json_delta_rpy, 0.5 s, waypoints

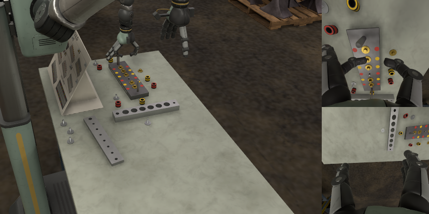R 487 -274 417, 0 0 -100, 0 100 0, 126, tips 0 -75 145, 23 74 147, 0 74 147, -23 74 147. L 480 253 87, 0 0 -100, 99 -11 0, 37, tips 0 28 129, 23 -98 133, 0 -26 131, -23 -101 130. Base. Camera -77 -1306 1008, 36 71 -60, 91 -41 6

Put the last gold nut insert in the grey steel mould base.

{"right": {"position": {"x": -0.3, "y": -0.1, "z": 0.2}}, "left": {"position": {"x": 36.2, "y": -0.4, "z": 20.8}, "rotation": {"roll": -0.2, "pitch": 0.2, "yaw": -29.6}, "thumb": {"thumb_x": 0.0, "thumb_y": -0.1, "thumb_z": 0.1}, "index": {"index_x": 0.0, "index_y": -2.0, "index_z": -1.3}, "middle": {"middle_x": 0.0, "middle_y": 0.1, "middle_z": -0.1}, "ring": {"ring_x": 0.0, "ring_y": -1.2, "ring_z": -1.1}}, "base": {"forward": -0.1, "left": 0.1, "turn_left": 0.0}}
